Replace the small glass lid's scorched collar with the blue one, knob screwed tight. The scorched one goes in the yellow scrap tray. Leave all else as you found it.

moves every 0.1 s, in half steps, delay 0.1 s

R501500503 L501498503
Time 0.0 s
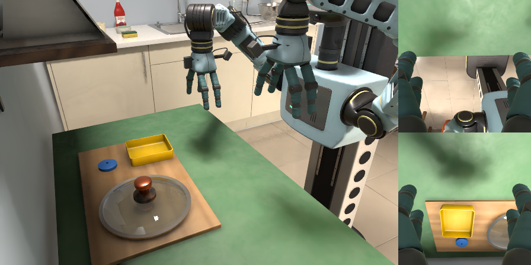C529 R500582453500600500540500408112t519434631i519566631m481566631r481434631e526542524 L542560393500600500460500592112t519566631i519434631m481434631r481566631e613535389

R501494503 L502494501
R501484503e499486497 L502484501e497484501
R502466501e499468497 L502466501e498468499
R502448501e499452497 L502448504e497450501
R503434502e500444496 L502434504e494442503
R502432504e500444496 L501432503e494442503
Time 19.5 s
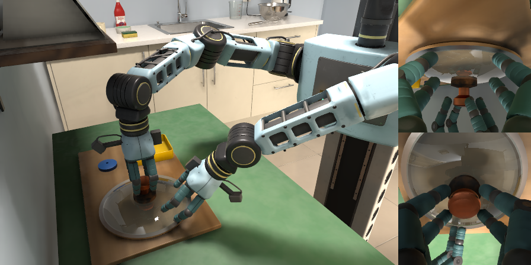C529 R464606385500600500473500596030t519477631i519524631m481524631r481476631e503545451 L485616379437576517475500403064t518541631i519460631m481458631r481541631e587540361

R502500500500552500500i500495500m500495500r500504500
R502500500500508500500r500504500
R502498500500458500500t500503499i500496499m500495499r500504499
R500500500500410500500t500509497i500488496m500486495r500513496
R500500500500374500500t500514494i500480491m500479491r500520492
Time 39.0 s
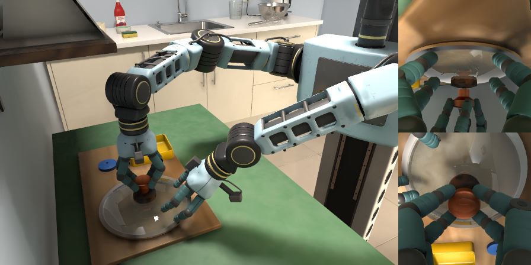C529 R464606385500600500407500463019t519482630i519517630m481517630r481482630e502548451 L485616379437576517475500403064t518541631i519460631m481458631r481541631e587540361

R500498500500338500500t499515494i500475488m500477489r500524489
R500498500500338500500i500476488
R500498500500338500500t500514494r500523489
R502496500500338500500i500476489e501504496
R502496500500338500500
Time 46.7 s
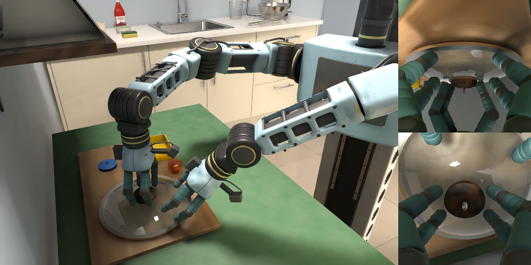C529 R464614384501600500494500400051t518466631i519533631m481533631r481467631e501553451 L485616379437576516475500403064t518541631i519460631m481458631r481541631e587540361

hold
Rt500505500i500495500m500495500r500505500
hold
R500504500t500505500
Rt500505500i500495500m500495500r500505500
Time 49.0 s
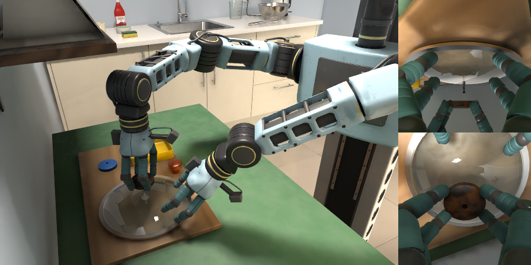C529 R464604386500600499490499401035t519474630i519525630m481527631r481474630e501549453 L485616379437576517475500403064t518541631i519460631m481458631r481541631e587540361

R488492616500584500500
R488498635500594498500e481484629
R488500641500600498500
R488502643500602498500
R490504635500604498500
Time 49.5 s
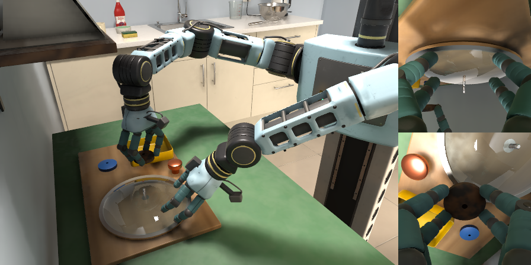C529 R461603410499600499436499423035t519474630i519525630m481527631r481474630e497545476 L485616379437576517475500403064t518541631i519460631m481458631r481541631e587540361

R490508625500600498500
R490522615502576499500 L502516500
R490536607502548499500e517524582
R491546586e515522563
R494542560
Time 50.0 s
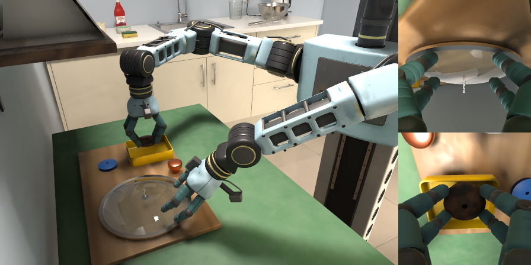C529 R459606435500600499405499468035t519474630i519525630m481527631r481474630e499548498 L485616379437576517475500403064t518541631i519460631m481458631r481541631e587540361

R498530533
R501516515
hold
hold
hold
R499512504
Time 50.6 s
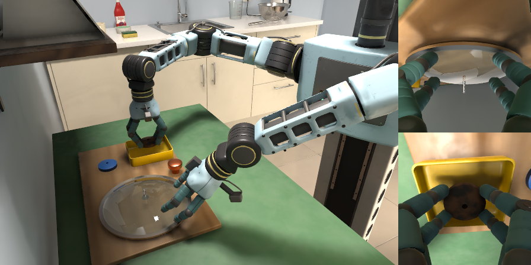C529 R458611441500600500405500469035t519474630i519525630m481527631r481474630e500551504 L485616379437576517475500403064t518541631i519460631m481458631r481541631e587540361

R498524510t499512497i501482494m501481494r501517495
R498538510i501482494m501481494r501517495
R499542506i501482495m501481494r501517495
R500540502i501482495m501481494r501517495
R500532500t500509498i501487496m501486496r501513497
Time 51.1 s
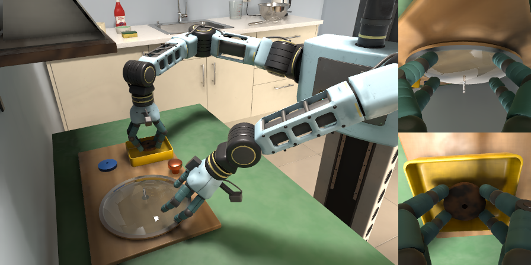C529 R458616442500600500405500469035t519474630i519525630m481527631r481474630e500552505 L485616379437576516475500403064t518541631i519460631m481458631r481541631e587540361

R500520500t500503499i500495499m500495499r500504499
Rt500499500i500501500m500501500r500499500
Rt500497500i500503500m500503500r500497500
Rt500496500i500504500m500504500r500497500
Rt500497500r500497500
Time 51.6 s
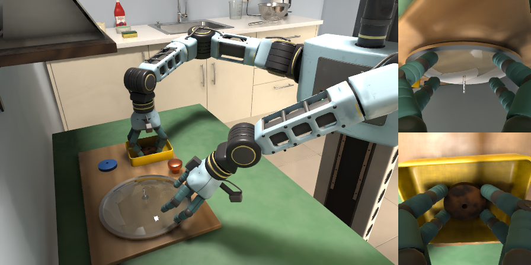C529 R458620442500600500405500469039t519472630i519527631m481529631r481472630e500554505 L485616379437576517475500403064t518541631i519460631m481458631r481541631e587540361

hold
Ri500502500r500498500
Rt500499500
hold
Rt500499501r500499501
Ri500501501
Rm500501500
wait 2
R500484498
R500464498
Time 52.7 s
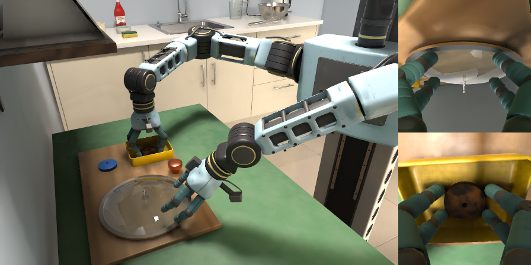C529 R458620442500600500405500469047t519468631i519532631m481532631r481468631e500554505 L485616379437576516475500403064t518541631i519460631m481458631r481541631e587540361

R500440498
R500426498500502500500t500494500i500506500m500506500r500494500
R497420497499506504500t500491500i500509500m500509501r500491500
R491426494496514507500
R482448487489534518500m500505500e508484510
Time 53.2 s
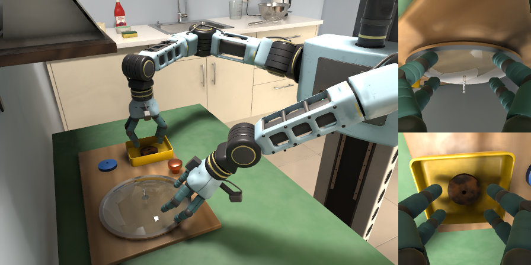C529 R457609442499600500405499470056t519464631i519536631m481536631r481465631e500552505 L485616379437576517475500403064t518541631i519460631m481458631r481541631e587540361

R475470484482556531500
R468488480474572539500
R464496479467578541500
R462500478459578539500
R461500476454576538500
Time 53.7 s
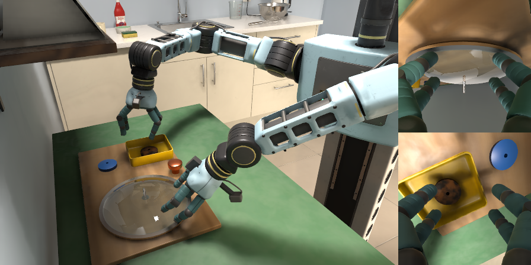C529 R452603439478597491403479507065t519459631i519541631m481541631r481460631e502551509 L485616379437576517475500403064t518541631i519460631m481458631r481541631e587540361

R463502476450574535500
R461502476444572534500
R463502476439570532500
R463502476435566531500
R466504477431562530500
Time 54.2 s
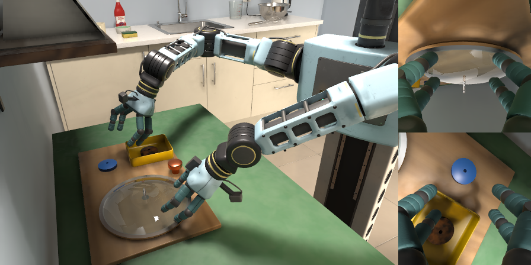C529 R443603434448583479428470563065t519459631i519541631m481541631r481460631e504556514 L485616379437576517475500403064t518541631i519460631m481458631r481541631e587540361

R466506477429556528500
R459512474439542522500
R448518469453530515500
R446522468473516510500
R453522474
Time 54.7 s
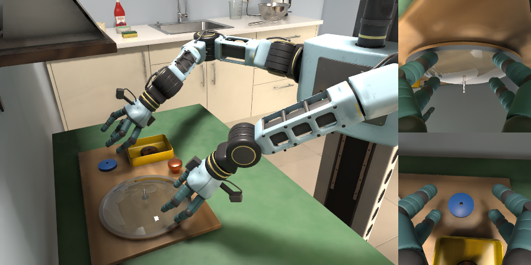C529 R434604429426561471460496592065t519459631i519541631m481541631r481460631e504559515 L485616379437576516475500403064t518541631i519460631m481458631r481541631e587540361

R469514482
hold
hold
hold
R500502500
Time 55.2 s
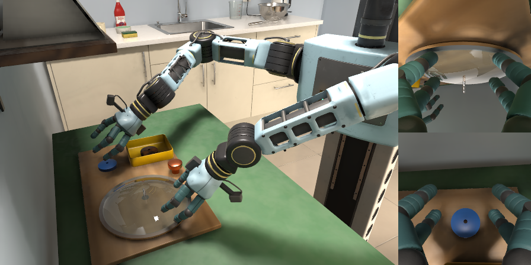C529 R428606426424557470463500593065t519459631i519541631m481541631r481460631e502558510 L485616379437576516475500403064t518541631i519460631m481458631r481541631e587540361

hold
R502512500
R502528500
R502546500e495518495
R502556500e494524492
R502556500e494524492
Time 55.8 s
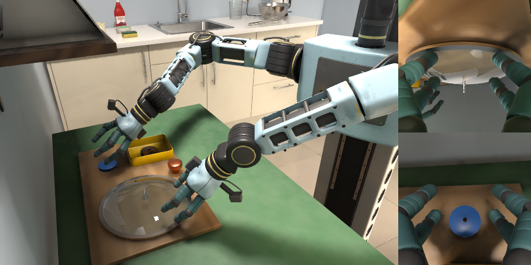C529 R428611426424557470463500593065t519459631i519541631m481541631r481460631e501559509 L485616379437576516475500403064t518541631i519460631m481458631r481541631e587540361

R502548500500502500500e494518492
R502534500e496512493
R502520499e498508493
Re499504496
hold
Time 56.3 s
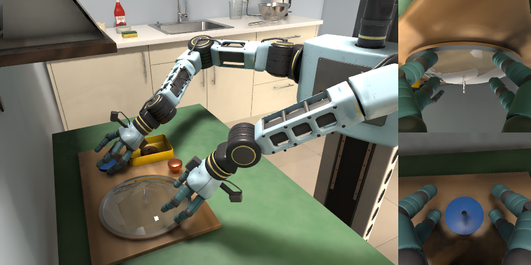C529 R428618426423557470464500593065t519459631i519541631m481541631r481460631e501563508 L485616379437576516475500403064t518541631i519460631m481458631r481541631e587540361

Rt500511500i500489500m500489500r500510500
R500504500t500503500i500495500m500494500r500505500
Rt500508499i500487499m500486499r500514499
Rt500512498i500480496m500477496r500523496
Rt500514497i500479495m500476495r500524495
Rt500514497i500482495m500477495r500523494
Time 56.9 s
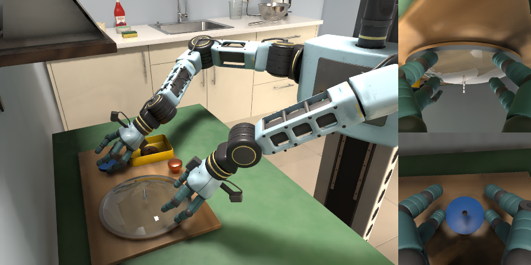C529 R428618426423557470464500593043t519469631i519528631m481532631r481468631e501563508 L485616379437576516475500403064t518541631i519460631m481458631r481541631e587540361

Rt500495501i500509502m500498500r500502500
Rm500497500
Rr500503500
Rm500496500
Rr500504500
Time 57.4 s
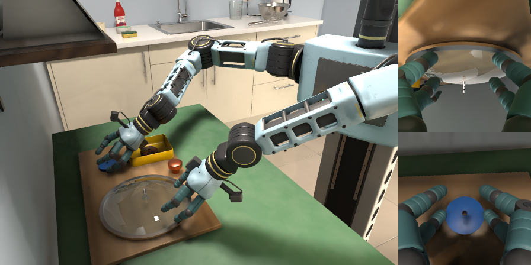C529 R428618426423557470464500593039t519471631i519527631m481532631r481468631e501563508 L485616379437576516475500403064t518541631i519460631m481458631r481541631e587540361

Rm500495500r500505500
R500502498i500501500m500495501
R500486498m500494501r500506500
R500466498
R499438498r500507499
R504420493500498500500m500493499r500508499
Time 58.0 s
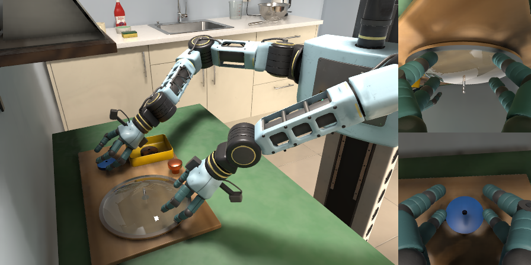C529 R428616426424557470464500593043t519470631i519529631m481532632r481468632e501563508 L485616379437576516475500403064t518541631i519460631m481458631r481541631e587540361

R517424473502492499500m500492498 L502514500
R533438448503482497500r500508499
R551464420503472497500m500491498r500509499
R562482398503464497500
R572494384501460496500m500491498r500510498
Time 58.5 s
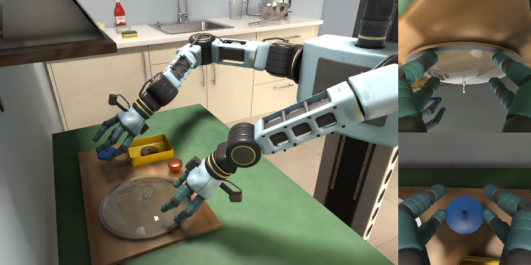C529 R433603417428559464455499589043t519470631i519530631m481532632r481468632e501560508 L485616379437576516475500403064t518541631i519460631m481458631r481541631e587540361

R575498378501460496500m500490498e479488443
R576502376500458498500r500511498e480486439
R576502376498458500500e481490436
R575504380498458501500m500489498r500511498e484490438
R571502388495462503500m500489497
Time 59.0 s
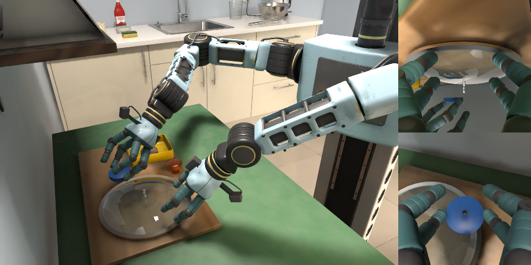C529 R449603393442560445432500573043t519470631i519530631m481532632r481468632e497558498 L485616379437576516475500403064t518541631i519460631m481458631r481541631e587540361

R557502409495468503500m500488497r500512497
R543502432495476503500
R526500459r500513497
Rm500487497
hold
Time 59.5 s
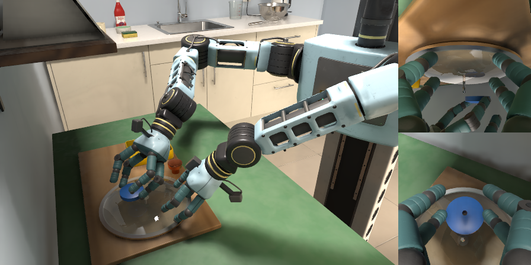C529 R459604377451558434420500559043t519470631i519530631m481532631r481468631e495558488 L485616379437576516475500403064t518541631i519460631m481458631r481541631e587540361

Rr500513497
Rm500486497r500514497
hold
R501500502
R505500505m500485497r500515497
R506500508
R510500511
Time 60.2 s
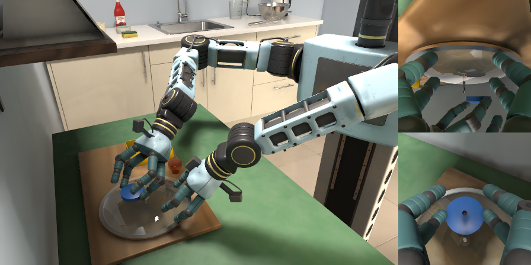C529 R459603377452557434419500559043t519470631i519530631m481532631r481468631e495558488 L485616379437576516475500403064t518541631i519460631m481458631r481541631e587540361

R510500511m500484497r500516497
R510500511
R510500511m500483497
R510500511r500517497
R509500513
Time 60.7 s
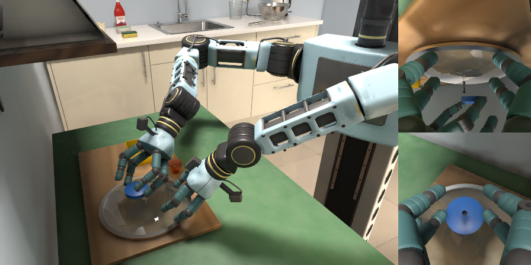C529 R461603379452557434419500559043t519470631i519530631m481532631r481468631e495558490 L485616379437576516475500403064t518541631i519460631m481458631r481541631e587540361

R509500513m500483497r500518497
R510500511m500482497
R510500511
R510502511r500518496
R510502511m500481496r500519496
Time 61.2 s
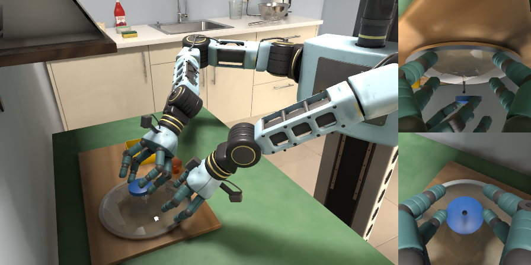C529 R463603382452557434419500559043t519470631i519530631m481532632r481469632e496558493 L485616379437576516475500403064t518541631i519460631m481458631r481541631e587540361

R508504508
R505508505
R503512503m500480495
R502514500r500520495
R502514500
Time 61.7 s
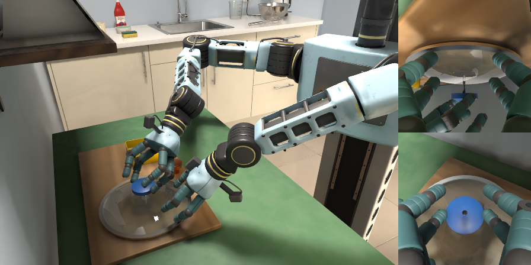C529 R464605384452557434419500559043t519470631i519530631m481531632r481469632e496559495 L485616379437576516475500403064t518541631i519460631m481458631r481541631e587540361

R500516498
R500516498m500479495r500521495e499498496
R500516498
R500514498r500521494
R502516500
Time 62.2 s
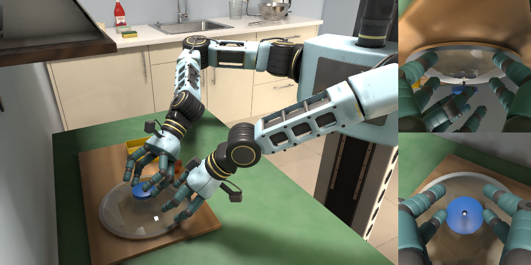C529 R464608383452557434419500559043t519470631i519530631m481531632r481469632e496560494 L485616379437576516475500403064t518541631i519460631m481458631r481541631e587540361

R502514500m500478494r500522494
R502514500
R500510498
R500508498m500477494r500522494
hold
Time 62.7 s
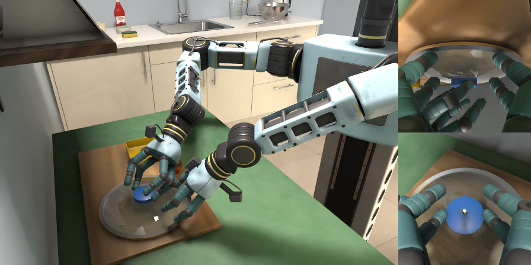C529 R464611384452557434419500559043t519470631i519530631m481531632r481469631e496561494 L485616379437576516475500403064t518541631i519460631m481458631r481541631e587540361

Rm500477493
Rr500523493
Rm500476493
Rt500493500i500507500m500483495r500517495
Rt500488500i500512500m500490497r500510497
Rm500492497r500508497
Ri500508500m500493498r500506498
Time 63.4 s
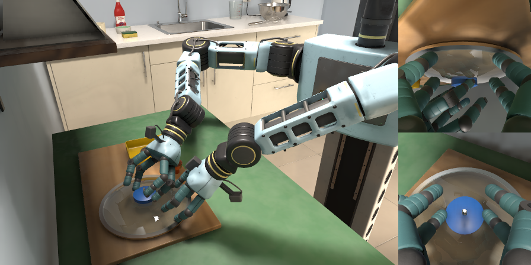C529 R464611384452557434419500559054t519464631i519534631m481531631r481468631e496561494 L485616379437576516475500403064t518541631i519460631m481458631r481541631e587540361

Rm500495499r500505499
Rm500497500r500503500
Rm500499500r500501500
Rm500501500r500500501
Rm500502500r500498500
Rm500504501r500497501
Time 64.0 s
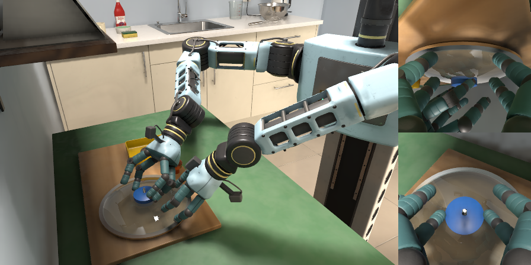C529 R464611384452557434419500559067t519458631i519542631m481533630r481466631e496561494 L485616379437576516475500403064t518541631i519460631m481458631r481541631e587540361

Rm500505501r500496501
Rm500507501r500494501
Rm500506500r500494500
hold
R500496500
R500482500
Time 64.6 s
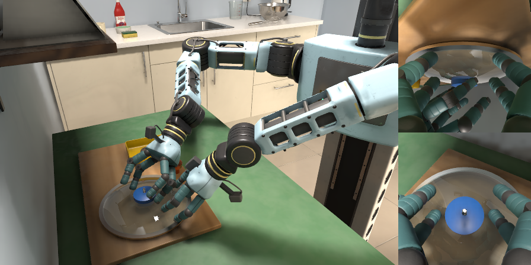C529 R464611384452557434419500559067t519458631i519542631m481541631r481459631e496561494 L485616379437576516475500403064t518541631i519460631m481458631r481541631e587540361

R502464500m500501500
R505448503501498502500
R508440510507494504500t500507500i500494500m500494500r500506500
R508452516526482511500t500513500i500488500m500488500r500512500
R509468521545468517500t500513500i500488500m500488500r500512500e504460501
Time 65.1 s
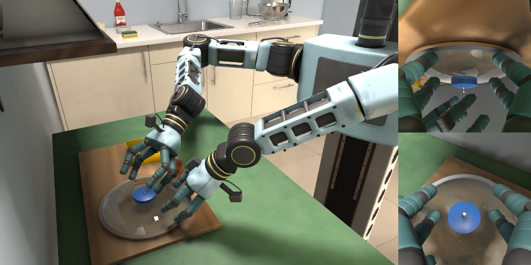C529 R464603385452558434418498558062t519461631i519540631m481539631r481461631e496559495 L485616379437576516475500403064t518541631i519460631m481458631r481541631e587540361

R512484526560454523500t500501500i500498500m500498500r500502500e503456495
R517492533568444525500t500504500i500492499m500492499r500508499
R517496539569436523500i500496500m500496500r500504500
R519496540569432519500t500505500i500493499m500493499r500508499 L502516500
R521498540566428516500t500502500i500498500m500499500r500501500
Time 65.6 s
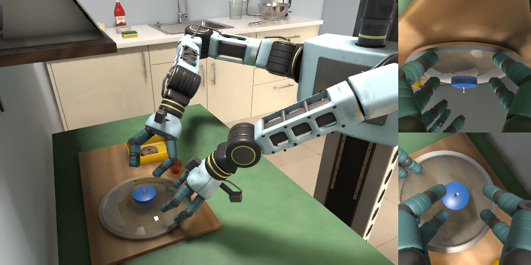C529 R467600391462576447408467520041t519472631i519529631m481528631r481472631e497551496 L485616379437576516475500403064t518541631i519460631m481458631r481541631e587540361

R521498540565426512500
R519498540562422509500
R519498540560420506500e500478475
R517498539555416501500e500480475
R518500537554416499500
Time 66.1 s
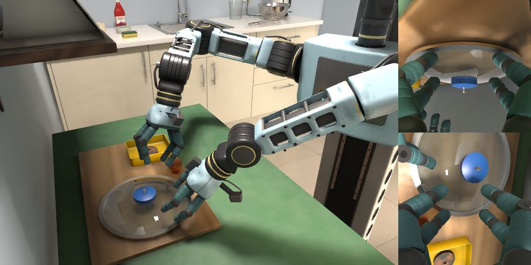C529 R471600400477592468417464456038t519473631i519527631m481528631r481473631e497547493 L485616379437576516475500403064t518541631i519460631m481458631r481541631e587540361

R516502535549414493500
R515504530547414491500
R514506528543414486500
R514510528539418483500
R521526542526440486500e498506493
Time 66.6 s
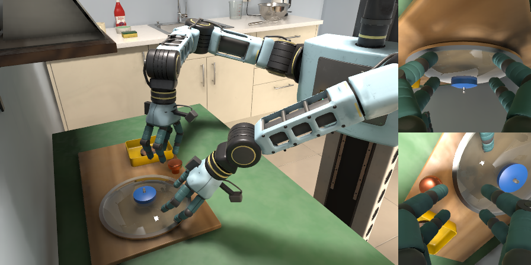C529 R475601408494599491458490410038t519473631i519527631m481528631r481472631e497545487 L485616379437576516475500403064t518541631i519460631m481458631r481541631e587540361

R527540558515466491500e501512531
R527548560
R521544548
R514530526 L502514500
hold
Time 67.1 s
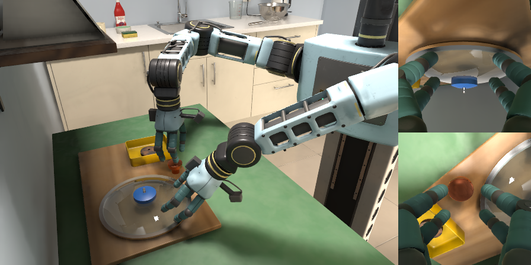C529 R479608418500600499477499403038t519473631i519527631m481528631r481472631e497547491 L485616379437576516475500403064t518541631i519461631m481458631r481541631e587540361

hold
hold
hold
R502510500m500499500r500501500
R504522499502500500500t500504499i500494499m500494499r500506499
R504532499t499500500i500500501m500500501r500501500
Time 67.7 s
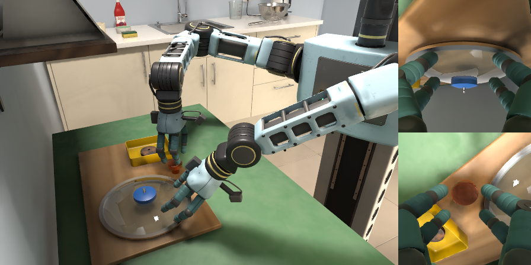C529 R480610419500600500477500403038t519473631i519527631m481527631r481473631e497548493 L485616379437576516475500403064t518541631i519460631m481458631r481541631e587540361

R502534499t500503499i500495499m500495499r500505499
R500530498t500499501i500502501m500502501r500498501
R500526500m500501500
R500518500
Ri500501500
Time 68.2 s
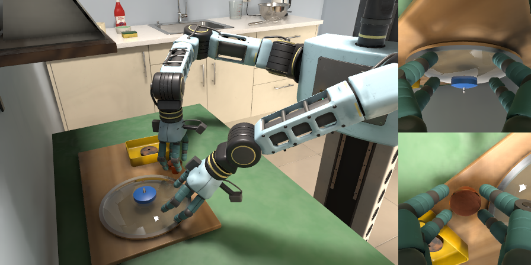C529 R480617419500600501477501403035t519474631i519526631m481526631r481474631e497550492 L485616379437576516475500403064t518541631i519460631m481458631r481541631e587540361

hold
R502500499t500505500i500494500m500495500r500506500
hold
Rt500506500
Rt500505500i500495500m500495500r500505500
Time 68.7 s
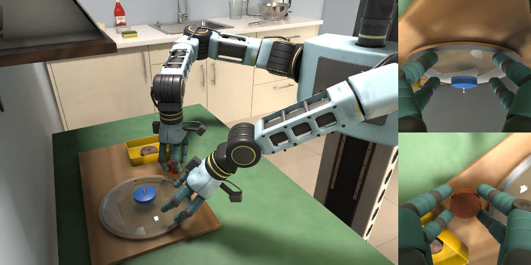C529 R480617419500600500477500403028t519478631i519522631m481522631r481478631e496551492 L485616379437576516475500403064t518541631i519460631m481458631r481541631e587540361

Rt500502499i500497499m500498499r500503499
Rt500506498i500490497m500491498r500510497
Rt500511496i500482493m500483494r500518493
Rt500514495i500478491m500478492r500522491
Rt500512495m500479491
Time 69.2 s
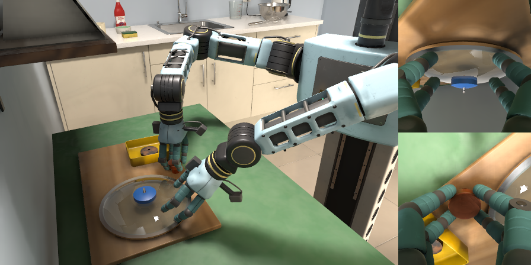C529 R480617419500600500477500403018t519483630i519517630m481519631r481482631e496551492 L485616379437576516475500403064t518541631i519460631m481458631r481541631e587540361

Rt499510496i500482492m500482492
Rt499508497i500484494m500484494r500518493
Ri500485494m500485494r500517493
hold
hold
R500482500
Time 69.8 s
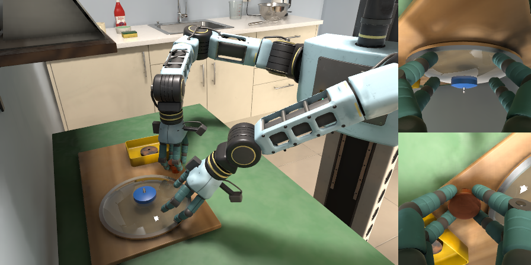C529 R480617419500600500477500403017t519484630i519517630m481518630r481482631e496551492 L485616379437576516475500403064t518541631i519460631m481458631r481541631e587540361

R500460498
R499432494
R497416489500496500500e504472491
R493426480500474500500m500484493r500518492e503472480
R488446472500450500500e501476471
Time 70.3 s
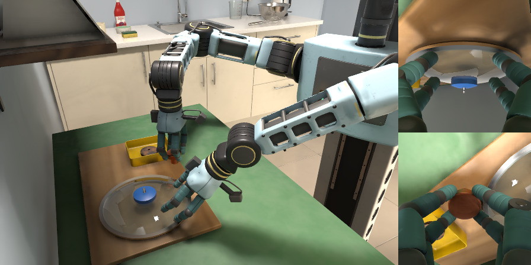C529 R480607418500600500478500402017t519484630i519517630m481518630r481482631e497548492 L485616379437576516475500403064t518541631i519460631m481458631r481541631e587540361

R487472468500424500500e498488467
R484486465500408500500e497494462
R482496463500400500500i500484493m500482493r500519492
R481498458500398502500
R482500454500396502500
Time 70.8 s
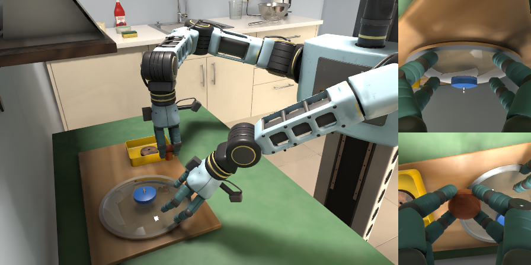C529 R476602411500600500533500405017t519484630i519517630m481518630r481482630e497546485 L485616379437576516475500403064t518541631i519460631m481458631r481541631e587540361

R480500454500396502500
R481500452500396500500e499502444
R480500454500396500500e501504447
R480502454500396502500e503502447
R480502454500396502500e505506448
